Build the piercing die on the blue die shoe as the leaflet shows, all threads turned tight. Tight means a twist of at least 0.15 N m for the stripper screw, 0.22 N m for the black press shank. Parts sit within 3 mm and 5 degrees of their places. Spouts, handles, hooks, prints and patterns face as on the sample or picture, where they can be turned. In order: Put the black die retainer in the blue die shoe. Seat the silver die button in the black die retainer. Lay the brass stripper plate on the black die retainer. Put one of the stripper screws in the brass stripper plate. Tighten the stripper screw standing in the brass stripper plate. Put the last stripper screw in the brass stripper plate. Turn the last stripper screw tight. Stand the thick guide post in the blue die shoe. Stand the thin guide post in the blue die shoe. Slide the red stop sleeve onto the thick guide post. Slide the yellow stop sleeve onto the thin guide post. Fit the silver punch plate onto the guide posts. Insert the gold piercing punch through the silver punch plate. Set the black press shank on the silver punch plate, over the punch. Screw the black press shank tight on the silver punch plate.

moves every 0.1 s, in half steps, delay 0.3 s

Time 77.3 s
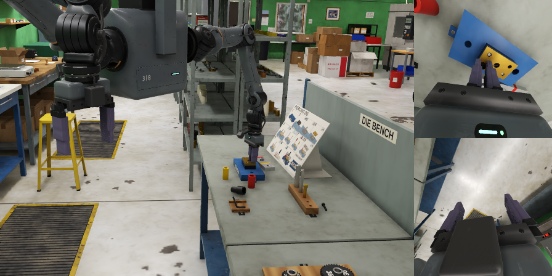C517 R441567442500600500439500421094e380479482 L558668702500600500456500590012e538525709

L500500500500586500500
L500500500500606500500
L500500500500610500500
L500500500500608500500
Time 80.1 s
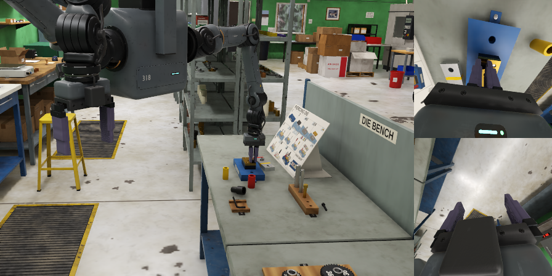C517 R441567442500600500439500421094e380479482 L558668702500600500400500502012e542524706

hold
hold
hold
hold
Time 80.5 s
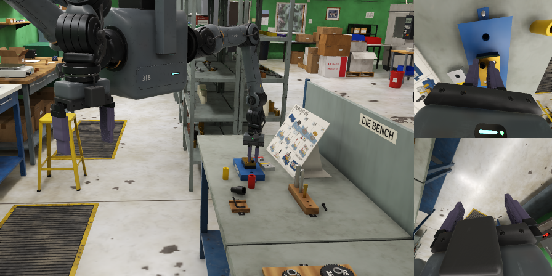C517 R441567442500600500439500421094e380479482 L558668702500600500402500521022e543524706

L501500498500456500500
L501500498500410500500
L500500500500394500500
L500500500500394500500e494502504
L500500500500394500500
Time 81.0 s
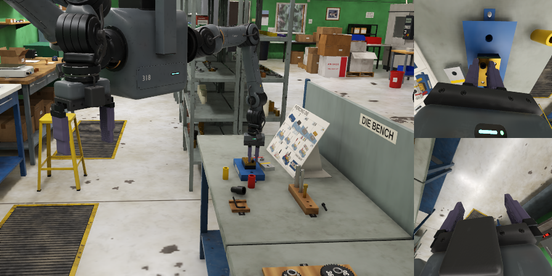C517 R441567442500600500439500421094e380479482 L558668702500600500400500498022e543524706

L500500500500394500500
L500500500500394500500
L500500500500394500500
L500498500500394500500
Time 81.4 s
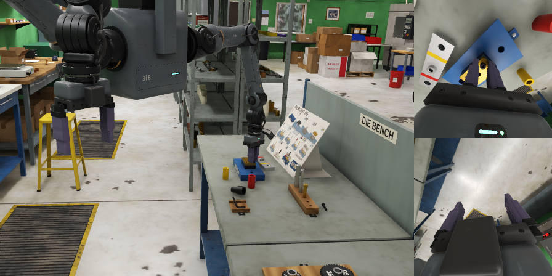C517 R441567442500600500439500421094e380479482 L558668702500600500440500420022e542524706

L500498500500394500500
L500500500500394500500e494504504
L500500500500394500500
L501500498500394500500
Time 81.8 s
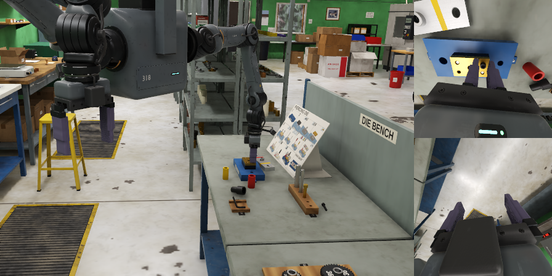C517 R441567442500600500439500421094e380479482 L558668702500600500506500400022e541524707

L500500500500394500500
L500500500500392500500
L500500500499392502500
L500500500499394502500
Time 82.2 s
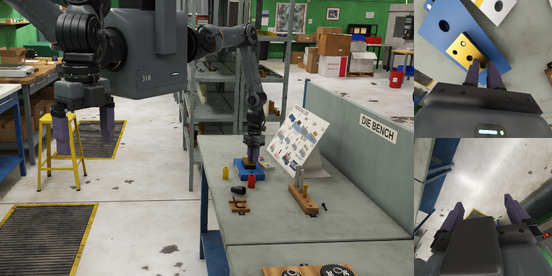C517 R441567442500600500439500421094e380479482 L558668702500600500576500435022e540524707

L502500501500394500500
L500500500500394500500e494502504
L500500500500394500500
L500500500500394500500
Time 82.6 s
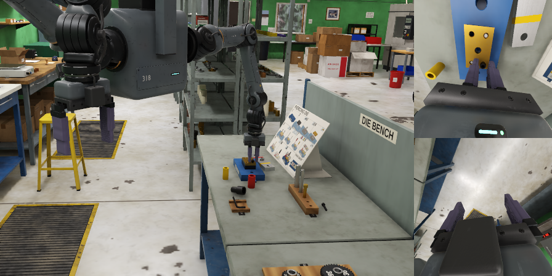C517 R441567442500600500439500421094e380479482 L558668702500600500599500511022e540525707

L500500500502394501500
L501498498500394500500
L501500498500394500500
L499500502500392500500e494504504
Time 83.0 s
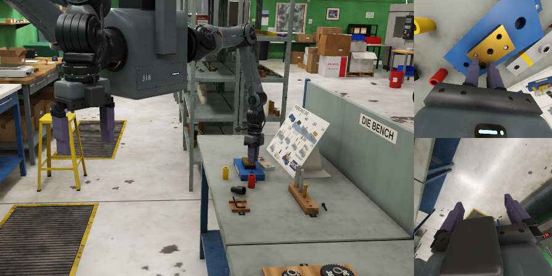C517 R441567442500600500439500421094e380479482 L558668702500600500553500585022e539525708

L500500500500400500500
L500500500500438500500
hold
hold
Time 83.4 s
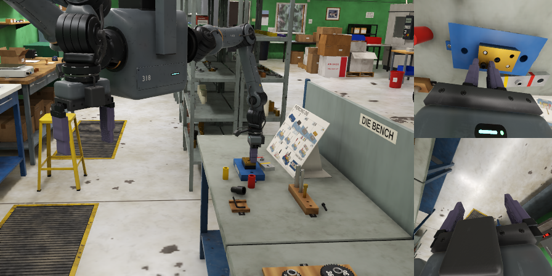C517 R441567442500600500439500421094e380479482 L558668702500600500477500597022e538525709

L500500500500500500478
hold
hold
hold
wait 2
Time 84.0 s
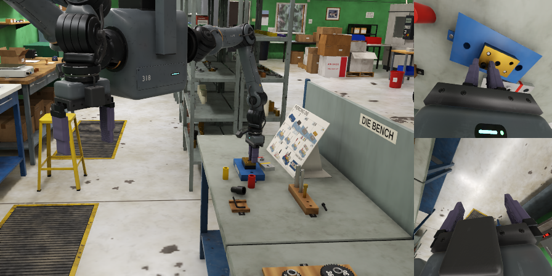C517 R441567442500600500439500421094e380479482 L558668702500600500468500595022e538525709

L501500498498508499500
L501500498498546499500
L501500498500586500500
L501500498500606500500
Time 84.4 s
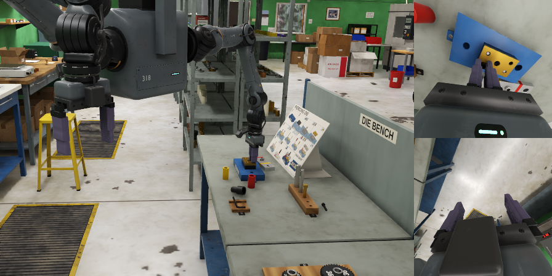C517 R441567442500600500439500421094e380479482 L558668702500600500468499595012e538525709

L501500498500610500500
L501500498500610500500
L501500498500608500500e497502503
L501500498500608500500
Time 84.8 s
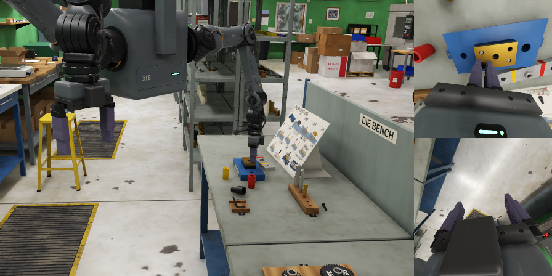C517 R441567442500600500439500421094e380479482 L558668702500600500532500595012e539525708

L500500500500610500500
L500500500500610500500
L500500500500608500500
L501500498500608500500
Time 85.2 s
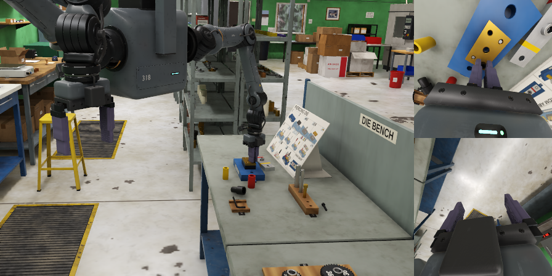C517 R441567442500600500439500421094e380479482 L558668702500600500591500541012e539525708

L503500499500610500500
L503500499500610500500
L503500499500610500500
L503500499500610500500
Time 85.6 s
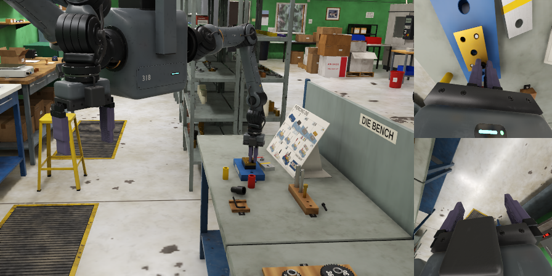C517 R441567442500600500439500421094e380479482 L558668702500600500592500461012e540525708

L503500499500610500500
L503500499500608500500
L503500499500608500500
L503500499500610500500
